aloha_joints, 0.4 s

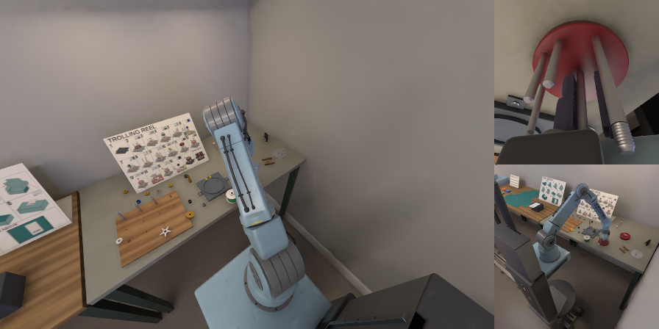R joints 10 48 -25 107 26 39 -17, 504 -234 832, 0 0 -100, -78 -63 0, 17. Torso joints 521. Base. Camera 5 135 1512, 57 -44 -70, -61 -79 0
[0.173, 0.841, -0.443, 1.862, 0.452, 0.673, -0.305, 0.24, 0.521, 0.000, 0.000, 0.000]

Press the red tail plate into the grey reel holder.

[0.175, 0.840, -0.443, 1.863, 0.452, 0.673, -0.306, 0.01, 0.521, 0.000, 0.000, 0.000]
